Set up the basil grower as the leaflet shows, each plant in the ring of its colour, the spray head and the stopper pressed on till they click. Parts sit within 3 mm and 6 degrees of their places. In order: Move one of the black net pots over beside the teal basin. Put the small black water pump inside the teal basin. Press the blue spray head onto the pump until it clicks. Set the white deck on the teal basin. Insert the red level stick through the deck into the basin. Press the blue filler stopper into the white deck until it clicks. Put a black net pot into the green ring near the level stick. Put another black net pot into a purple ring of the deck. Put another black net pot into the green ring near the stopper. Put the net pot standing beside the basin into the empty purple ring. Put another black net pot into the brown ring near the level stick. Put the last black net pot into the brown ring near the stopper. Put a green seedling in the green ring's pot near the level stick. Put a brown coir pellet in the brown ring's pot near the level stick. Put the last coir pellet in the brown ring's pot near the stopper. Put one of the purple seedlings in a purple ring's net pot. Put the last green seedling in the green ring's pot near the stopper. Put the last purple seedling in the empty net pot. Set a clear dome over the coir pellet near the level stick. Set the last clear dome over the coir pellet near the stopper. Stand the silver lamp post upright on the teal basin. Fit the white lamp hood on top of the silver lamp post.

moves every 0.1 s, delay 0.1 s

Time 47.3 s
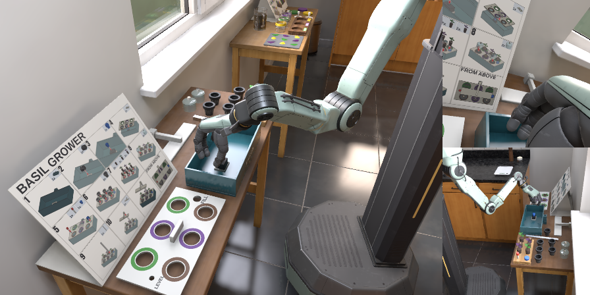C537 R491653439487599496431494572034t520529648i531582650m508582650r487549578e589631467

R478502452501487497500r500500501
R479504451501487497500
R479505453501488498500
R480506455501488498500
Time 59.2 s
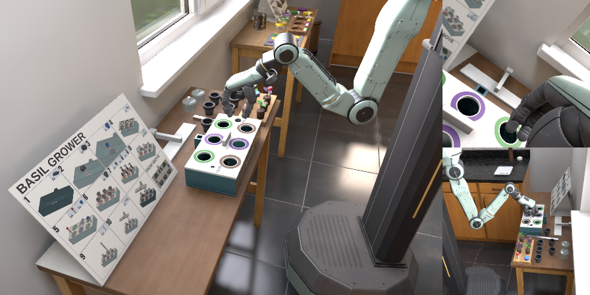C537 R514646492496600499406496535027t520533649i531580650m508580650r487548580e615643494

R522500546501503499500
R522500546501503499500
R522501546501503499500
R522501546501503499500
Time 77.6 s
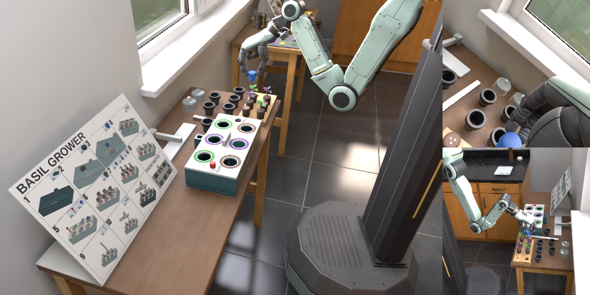C537 R530636549500600501403500526023t520534649i531578650m508575650r487550568e609641510

R483508449499491500500
R483509449499491500500
R484511449499491500500
R484513450499491500500
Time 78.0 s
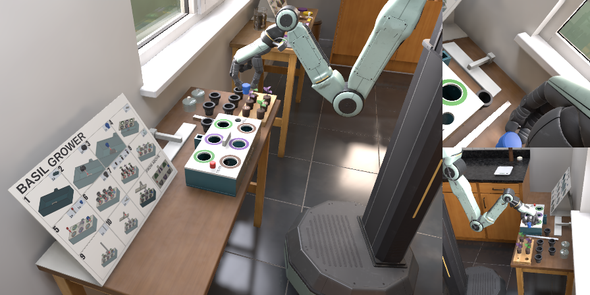C537 R524639529500600501401500514023t520534649i531578650m508575650r487552567e610642503

R486515456499492501500
R489517465499493501500
R493517479499495501500
R497515491
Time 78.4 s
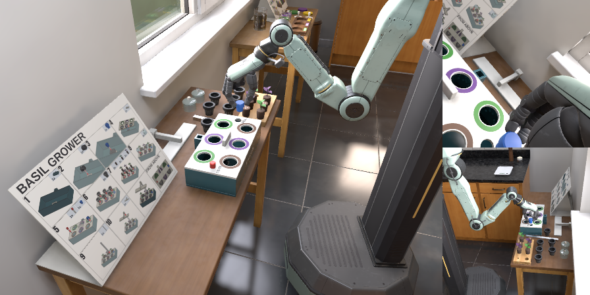C537 R517646507501600501400501500023t520534649i531578650m508575650r487552567e612642499

R499509497499499500500
hold
hold
hold
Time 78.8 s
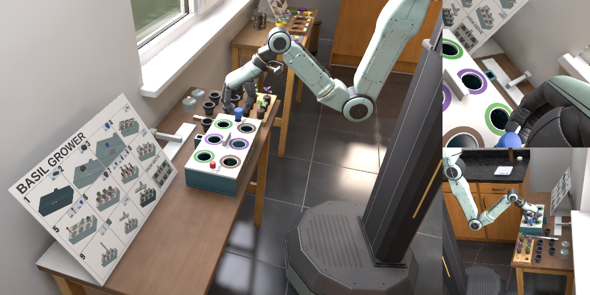C537 R516650504501600500400501498023t520534649i531578650m508575650r487552567e614643498

R501505501499500502500
R501509502i498494498
R501510502
R500511501500500501500
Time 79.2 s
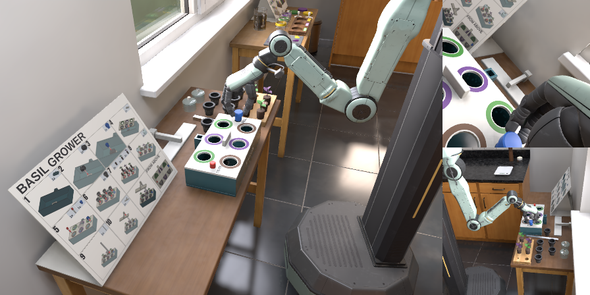C537 R516652505499600500400499498023t520534649i531578650m508575650r487552567e617643498

R500511500
R500509500
R500505500
hold
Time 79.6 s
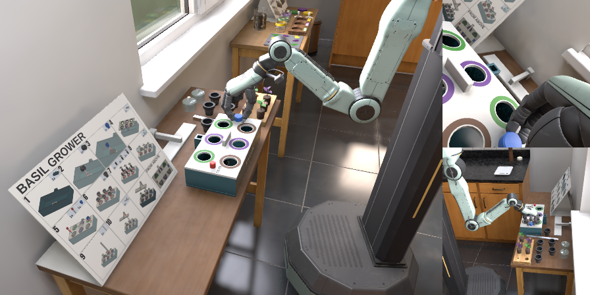C537 R516657505498600500400498498023t520534649i530578650m508575650r487552567e620643497

hold
Rt501506499i500497499m500497499
Rt501500500i500499500m500499500
Rt500499500i500501500m500501500
hold
Rt500499500i500501500m500501500
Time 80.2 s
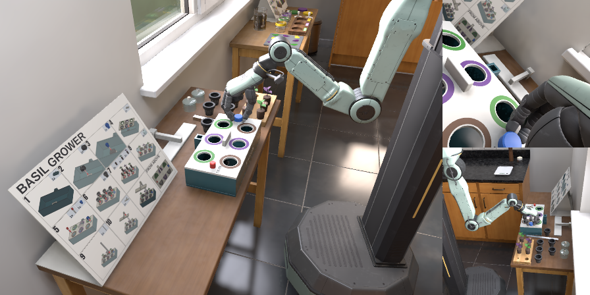C537 R516657505498600500400498498026t520533649i531579650m508576650r487552567e620644497

Ri500501500m500502500
Rt500495500i500505500m500506500r500500501
Rt499492500i500508500m500511500r500498505
Rt499494500m500508500r500498506
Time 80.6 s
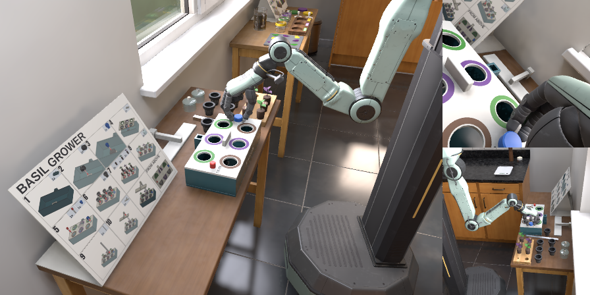C537 R516657505498600500400498498032t520530649i531583650m508580650r487552568e620644497

Ri500502500r500499506
Rr500499506
Ri500499500r500499506
R500495500r500498505
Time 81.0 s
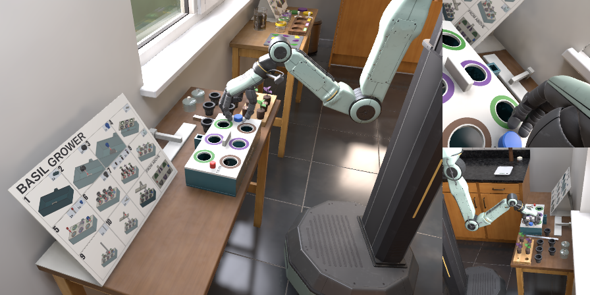C537 R516657505498600500400498498042t519525649i531586650m508587650r487550576e620644497

R500487500
R494484499
R483488499
R479496499
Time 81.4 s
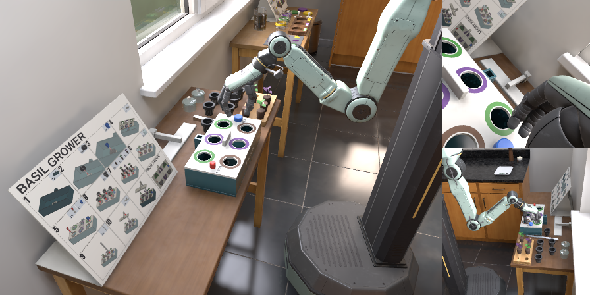C537 R514652505498600500400498498042t519525649i531586650m508587650r487548580e617643498

R482503500
R488506500
R496507500
R500508500
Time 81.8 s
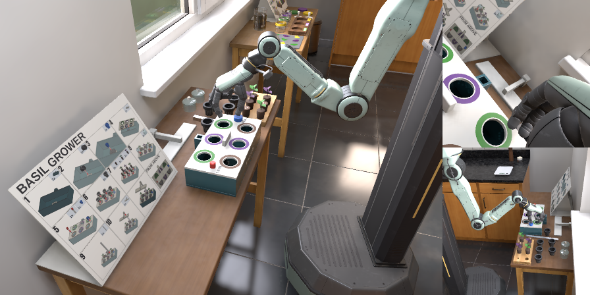C537 R507653504499600499400499498043t519524649i531586650m508587650r487548580e610642498

R500511500
R499514500t500501500
R499517500
R500518500t501502500
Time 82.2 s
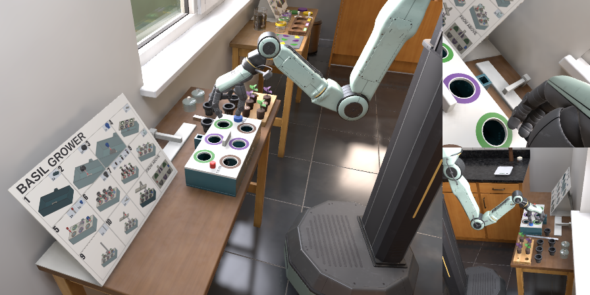C537 R507653504499600499400499498043t519524648i531586650m508587650r487548580e609642499

hold
Rt501502501
Rt501502501
R500517500
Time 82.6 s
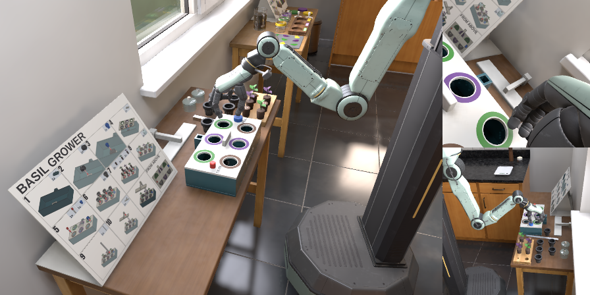C537 R507653504500600499400500498043t519525648i531586650m508587650r487548580e609642499

R500512500t501498501i500505500m501505500
R500504500t501493501i500508500m501508500
R500497500t501489501i500509500m500508500
R501492500t501489501
R502489500t500494500
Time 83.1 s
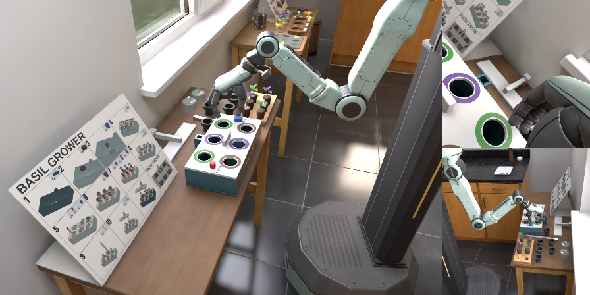C537 R507653505500600499400500498055t520520649i531594650m508594650r487548580e609642499

R501491500t500500499
R499495500
hold
Rt499501500
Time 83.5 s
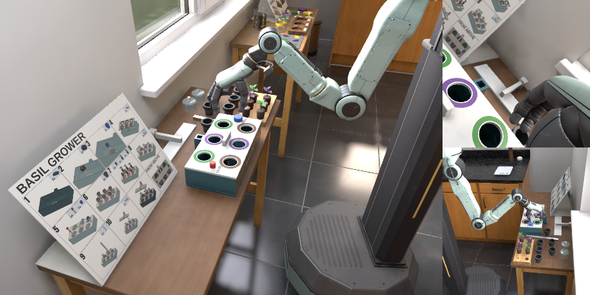C537 R507649504498600500400498498062t520515649i531596650m508596650r487548580e608642499

hold
hold
R500500500
hold
